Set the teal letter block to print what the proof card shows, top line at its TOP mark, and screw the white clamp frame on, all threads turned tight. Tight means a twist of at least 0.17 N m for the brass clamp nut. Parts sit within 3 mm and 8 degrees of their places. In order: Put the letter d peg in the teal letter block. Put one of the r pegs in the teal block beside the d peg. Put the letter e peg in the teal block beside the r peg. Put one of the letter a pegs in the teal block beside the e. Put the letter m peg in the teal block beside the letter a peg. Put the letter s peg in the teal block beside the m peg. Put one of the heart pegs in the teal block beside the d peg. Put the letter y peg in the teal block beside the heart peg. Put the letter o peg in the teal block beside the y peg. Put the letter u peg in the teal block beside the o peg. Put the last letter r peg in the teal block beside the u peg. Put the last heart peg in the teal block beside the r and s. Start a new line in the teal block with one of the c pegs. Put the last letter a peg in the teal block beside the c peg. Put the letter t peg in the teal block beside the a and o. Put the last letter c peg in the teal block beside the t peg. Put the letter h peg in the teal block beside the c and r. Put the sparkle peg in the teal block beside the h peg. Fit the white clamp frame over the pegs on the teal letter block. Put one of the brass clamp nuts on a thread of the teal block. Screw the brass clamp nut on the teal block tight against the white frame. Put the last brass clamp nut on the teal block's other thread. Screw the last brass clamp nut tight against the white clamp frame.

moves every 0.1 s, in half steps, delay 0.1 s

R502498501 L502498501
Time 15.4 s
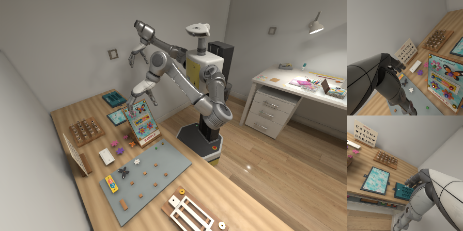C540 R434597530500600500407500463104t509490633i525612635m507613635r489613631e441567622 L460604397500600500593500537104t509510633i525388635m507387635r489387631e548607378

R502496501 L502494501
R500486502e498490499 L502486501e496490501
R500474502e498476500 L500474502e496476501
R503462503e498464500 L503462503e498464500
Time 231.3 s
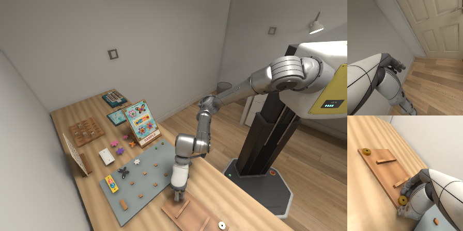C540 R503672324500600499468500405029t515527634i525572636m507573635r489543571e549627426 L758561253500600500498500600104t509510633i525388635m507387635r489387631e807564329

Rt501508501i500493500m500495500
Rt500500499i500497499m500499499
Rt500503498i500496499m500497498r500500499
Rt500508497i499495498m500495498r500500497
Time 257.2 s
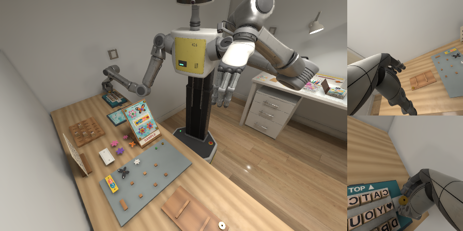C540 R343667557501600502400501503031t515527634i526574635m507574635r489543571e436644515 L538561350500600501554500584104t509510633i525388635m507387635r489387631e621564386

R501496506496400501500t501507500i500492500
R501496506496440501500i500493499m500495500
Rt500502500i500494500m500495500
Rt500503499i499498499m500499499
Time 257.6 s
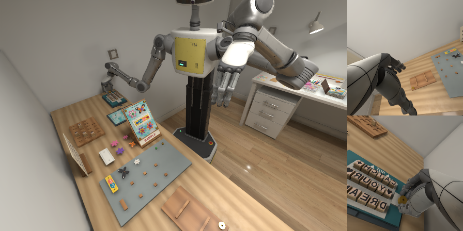C540 R343666557500600502420501440020t515532634i526567636m506568636r489543571e432645536 L538561351500600500554500584104t509510633i525388635m507387635r489387631e621564386

R502498501498510499500t501508498i499497499m500498498r500501498e498500484
R502500501498550500500t501513497i499496498m500496498r500500497
R500498500498590500500t501511497i499495498r500500497
R502498500500608500500t501511497i499494499r500500497e524492383
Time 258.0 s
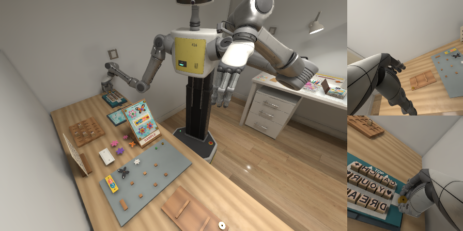C540 R343667557500600500412500452018t516533634i526566635m506567635r489544569e432645531 L537561351500600500554500584104t509510633i525388635m507387635r489387631e620564386

R501498498502610500500t501511497m500495498r500500497
R500498498504610499500t501510497i499494498r500500497
R500498500504612499500t500510497r500501497
R500498500504610499500t500510497r500501497
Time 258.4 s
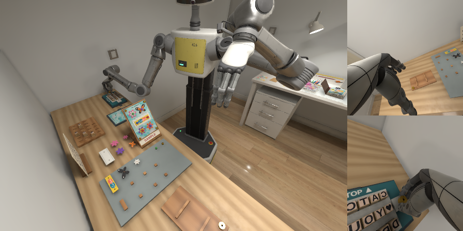C540 R343667557500600498405501532017t516533634i526566636m507567635r489544565e435642508 L538561350500600500554499584104t509510633i525388635m507387635r489387631e620564386

R500498500504610499500t500510497r500501497
R500498500504610499500t500510497r500501497
R500498500504610499500t500510497
R498498500504612499500t500510497r500501499
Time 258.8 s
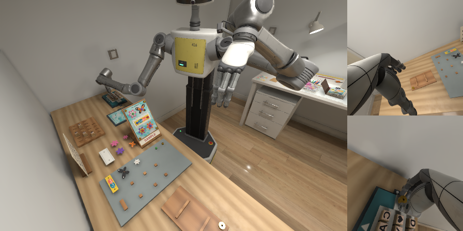C540 R343667557500600498459501591017t516534634i526566635m507567635r489545562e429631495 L538561350500600500554500584104t509510633i525388635m507387635r489387631e621564386

R498498500501610498500t500510497r500501499
R500498502501610498500t500510497
R500498502500610498500t500507499i499496499m500496499
R500498502500610500500t500502500i500499500m500499500
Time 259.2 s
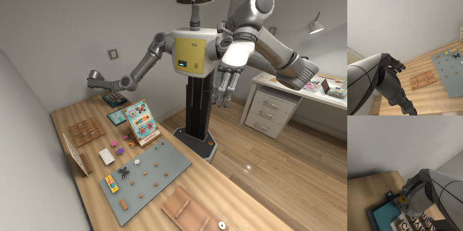C540 R343667557500600500540500592017t516534634i526566635m507567635r489546560e413619499 L538561350500600500554500584104t509510633i525388635m507387635r489387631e621564386

R500496502500600498500t500499500i500501500m500501500r500499501
R500496502500560498500
R500496502498520499500t500499500i500501500m500501500
R502496501498504500500t500499500i500501500
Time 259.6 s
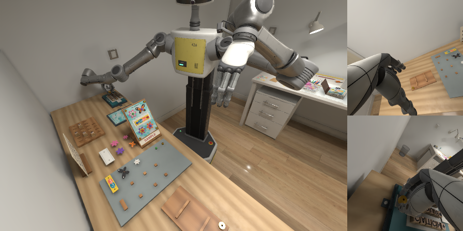C540 R343667557500600501588499547020t516532634i526568635m507569635r489546561e399605512 L537561351500600500554500584104t509510633i525388635m507387635r489387631e621564386

Rt500497500i500503500m500503500
Rt499495500i499506500m500506500r500499503
Rm500505500r500499506
R502498501m500502500r500499506
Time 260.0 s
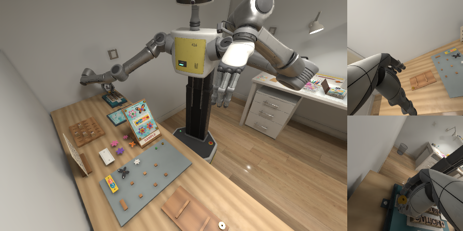C540 R343667557500600500589500546026t515529634i526571635m507572636r489545562e398605513 L538561350500600500554499584104t509510633i525388635m507387635r489387631e621564386

R502498501r500499506
R503498503r500499505
hold
hold
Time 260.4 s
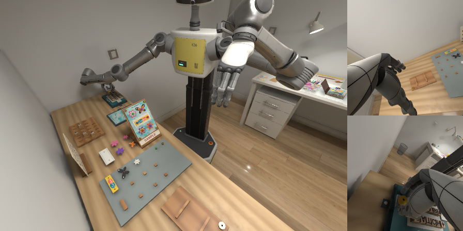C540 R343667557500600500589500546031t515527634i526575636m507575636r489543570e398605513 L537561350500600500554500584104t509510633i525388635m507387635r489387631e621564386

R502498500500492500500
R502498500500454500500
R502498500500414500500
R501496498500394500500e581570425
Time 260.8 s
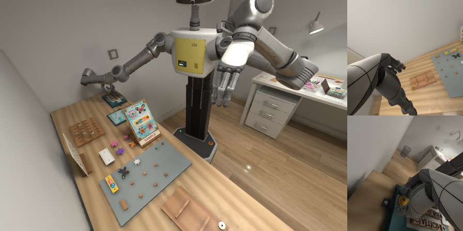C540 R342667558500600500581500558031t515527634i525575636m507575636r489543571e401608510 L537561351500600500554500584104t509510633i525388635m507387635r489387631e621564386

R503496497500390502500
R504498501502390501500
R504498501502388501500
R502498501500390502500
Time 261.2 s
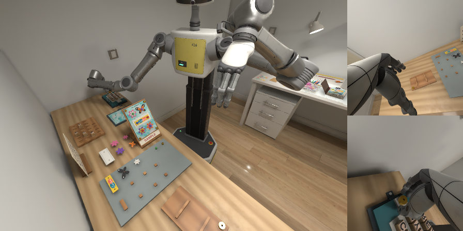C540 R343667557501600499514501599031t515527634i525575636m507575636r489543571e418623497 L538561350500600501554499584104t509510633i525388635m507387635r489387631e621564386

R502498501500390502500
R502498501500390502500
R503498503500390502500
R501498504500390502500
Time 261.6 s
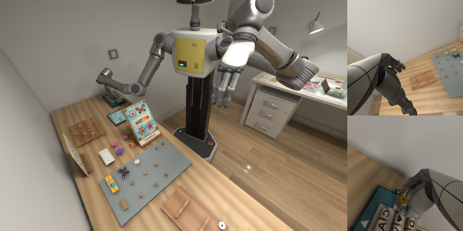C540 R343667557501600500436501577031t515527634i525575636m507575636r489543571e432634496 L538561350500600500554499584104t509510633i525388635m507387635r489387631e621564386

R501498504499390502500
R501496504497390503500
R501498504496388501500t500501500i500498500m500498500
R501498504496388501500t501505500i500494500m500494500
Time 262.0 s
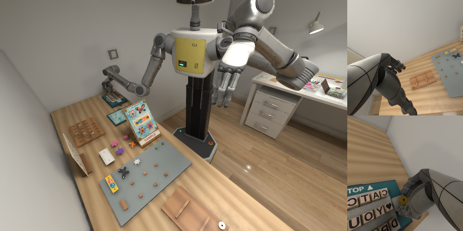C540 R343667557501600502400501505031t515527634i525575636m507575636r489543571e434642512 L538561350500600501554499584104t509510633i525388635m507387635r489387631e621564386

R501498504496398501500t501508500i500491500
R501498504496436501500t501509501i500494500m500494500
Rt500501500i500494500m500494500
R502496500496496499500t500501499i500498499m500499499
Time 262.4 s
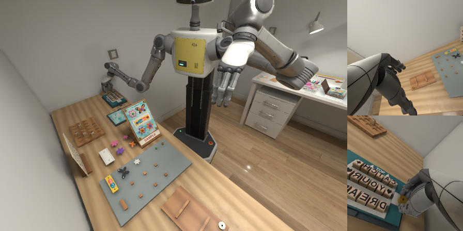C540 R343667557500600502420501440019t516532635i526568636m507568636r489543571e430644533 L538561351500600500554500584104t509510633i525388635m507387635r489387631e621564386

R502498500496506499500t500506497i499496498m500498498r500501498
R502498501498546500500t501509497r500500497e513504450
R502498501500588500500t501509498i499496499m500497499r500500497
R502498500500606500500t501508498r500500497e526492385
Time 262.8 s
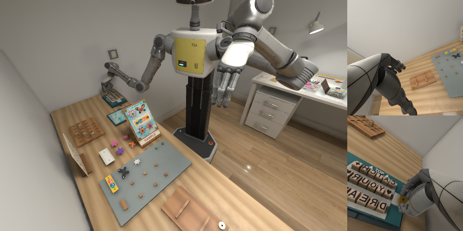C540 R343667557500600500413500451018t516532634i526566635m507567635r489544569e431644530 L537561351500600500554500584104t509510633i525388635m507387635r489387631e620564386

R501498498502610500500t501509498i499494499m500496499r500500497
R500498498504612499500t501510498m500495499r500500497
R500498500504612499500t501510497m500495498r500500497
R500498500504610499500t501511497i499494498r500501497
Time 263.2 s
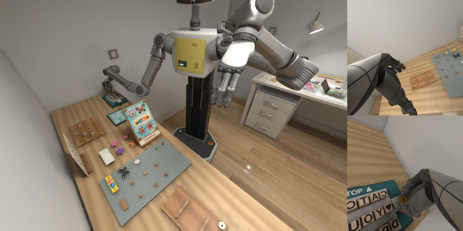C540 R343667557500600498405501530017t516533634i526566636m507567635r489544566e434640506 L538561350500600500554500584104t509510633i525388635m507387635r489387631e620564386

R500498500504610499500t501511497r500501497
R500498498504610499500t501511497
R498498500504610499500t501511497r500501498
R498498500503610497500t501510497
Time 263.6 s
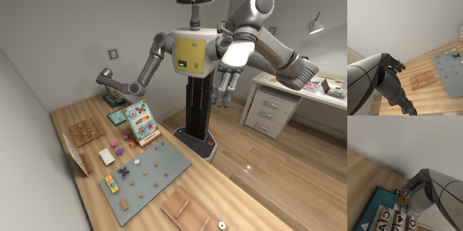C540 R343667557500600498458501591017t516533634i526566635m507567635r489545562e429630493 L538561350500600500554500584104t509510633i525388635m507387635r489387631e621564386

R499498502503612497500t501510497r500501499
R499498502502612500500t501510497r500501499
R499498502500610500500t500508498i499495499m499496499
R499498502500610498500t500503500i500499500m500499500
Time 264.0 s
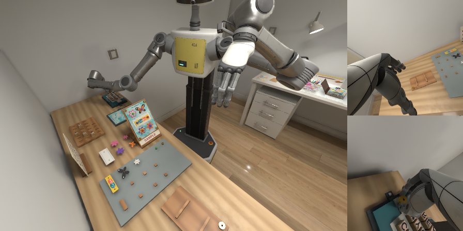C540 R343667557499600500538500592017t516533634i526566635m507567635r489546560e413618498 L538561350500600500554500584104t509510633i525388635m507387635r489387631e621564386

R499496502500602498500t500499500i500501500m500501500r500499501
R501494504498564499500
R500494502498516499500t500499500i500501500
R502496501498458500500t500499500i500501500m500500499
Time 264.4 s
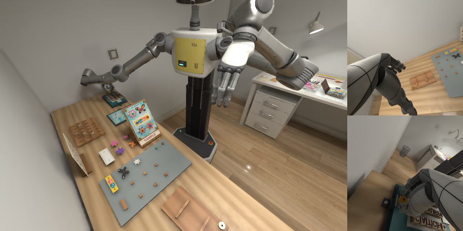C540 R343667557500600501588500548020t516532634i526568636m507569635r489545561e398605512 L537561351500600500554500584104t509510633i525388635m507387635r489387631e621564386

R504496499498414500500t500497500i500503500m500502500e560558430
R504496499500394500500t499495500i500507500m500505500r500499503
R502498500502390501500i500506500m500506500r500499506
R502498501502388501500m500503500r500499506
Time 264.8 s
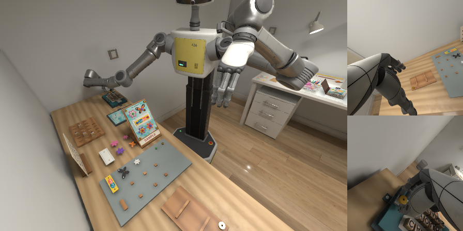C540 R343667557500600499553501585026t515529634i526571636m507572635r489545562e409615501 L538561350500600501554499584104t509510633i525388635m507387635r489387631e621564386

R504498501502388501500r500499506e583556460
R504498501500390502500r500499504
R504498501500390502500r500500503
R502498501502390501500
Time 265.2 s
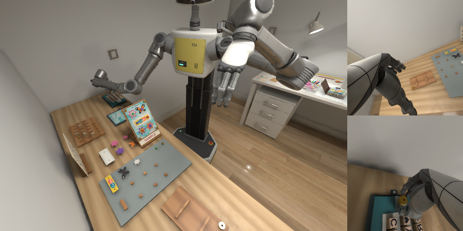C540 R343667557501600499473501596032t515527634i526575636m507575635r489543570e426627493 L538561350500600500554500584104t509510633i525388635m507387635r489387631e621564386

R501498504500390502500e533546535
R501498506499390502500
R501498506499390502500
R501496504499388502500
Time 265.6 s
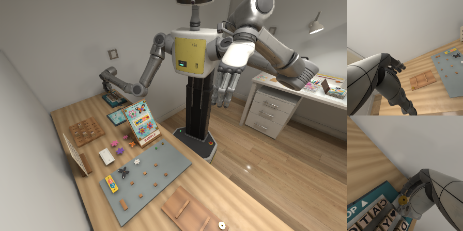C540 R343667557501600500411501545032t515527634i526575636m507575635r489544571e433637500 L538561350500600501554499584104t509510633i525388635m507387635r489387631e621564386

R501496504496388501500t500501500i499497500m500498500
R501498504496390501500t501504500i499494500m500495500
R501498504496396501500t501508500i500494500m500492500e469500604
R501498504496436501500t501509501i500494500m500495500
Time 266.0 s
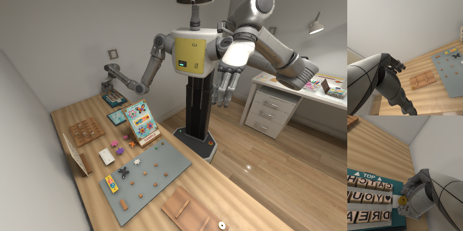C540 R343667557500600502407501464028t515528634i525572636m507573635r489544571e431643523 L538561350500600500554500584104t509510633i525388635m507387635r489387631e621564386

R501498504496476501500t500500501i500494500m500495500
Rt500501499i500498499m500499499
R502498500498508500500t500505498i499497499m500498499r500500499
R502498501498548500500t501510496i499496498m500497498r500500497
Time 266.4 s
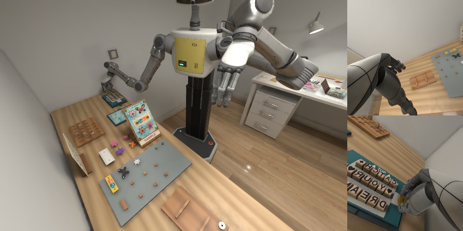C540 R343667557500600501421500439020t515531635i526567636m507567635r489544571e428643531 L538561350500600500554499584104t509510633i525388635m507387635r489387631e621564386

R502498501498588500500t501510497e524500410
R502498500500606500500t501510498m500496499r500500497
R501498498502610500500t501510498i499495499r500500497
R500498498504612499500t501510498r500500497
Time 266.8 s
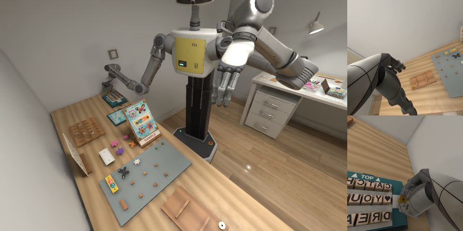C540 R343667557500600499401500488018t516533634i525567635m507567635r489544568e432642515 L538561351500600500554500584104t509510633i525388635m507387635r489387631e620564386

R500498500504610499500t501510497m499495498r500500497
R500498500504610499500t501510497r500501497
R500498498504610499500t501510497r500501497
R498498499504610499500t500510497i499494498r500501497
